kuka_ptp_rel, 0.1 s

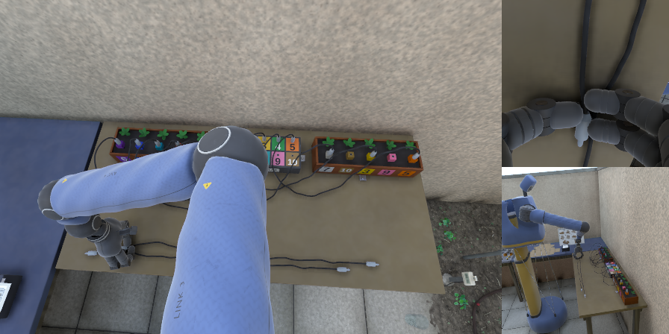R joints 71 4 -114 92 -67 -13 -12, 532 139 3, -11 -3 -99, -98 -18 11, 2, tips 0 -14 157, 15 8 157, -15 13 158. Torso joints 926. Base. Camera 423 -278 927, 40 2 -91, 2 -100 -1

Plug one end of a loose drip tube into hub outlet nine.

GRIP(0.0)
SET_thumb({thumb_x 0.0, thumb_y -1.9, thumb_z 1.2})
SET_index({index_x 0.0, index_y 1.5, index_z 0.9})
SET_middle({middle_x 0.0, middle_y 1.1, middle_z 1.8})
